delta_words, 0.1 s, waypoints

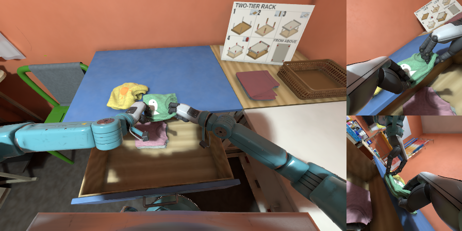R 1 459 330, -51 74 45, -68 -66 31, 8, tips 16 39 121, 20 59 123, 4 64 124. L -107 446 302, 23 94 27, -4 28 -96, 1, tips 16 -41 123, 21 -56 125, 4 -57 125. Base. Head 0 55. Camera 1254, 0 82 57, 100 0 0

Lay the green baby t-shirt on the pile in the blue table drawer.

R left 1 up 2 tipnear 1 close 8t503524490i499481493m501487497 L right 0 tipaway 0 close 1t501488496i499510496m500502499 B500500500 E496499
